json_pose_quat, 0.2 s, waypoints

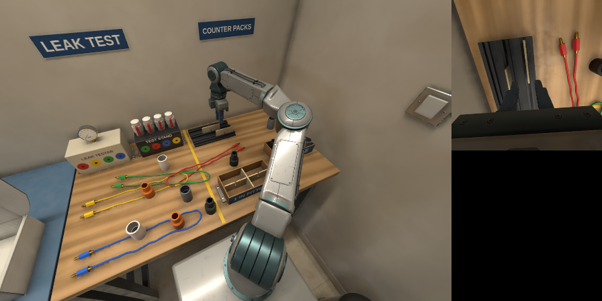R 631 -158 117, 0 0 -100, -100 6 0, 29. Base. Head -26 46. Camera -4 115 608, 63 -30 -72, -43 -90 0
{"arm": {"position": [0.631, -0.158, 0.117], "rotation": [0.002, -0.687, 0.727, -0.001], "gripper": 0.029}, "base": [0.000, 0.000, 0.000], "head": [-0.449, 0.800]}

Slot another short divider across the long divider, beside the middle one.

{"arm": {"position": [0.629, -0.158, 0.086], "rotation": [0.001, -0.695, 0.719, -0.001]}, "head": [-0.451, 0.800]}
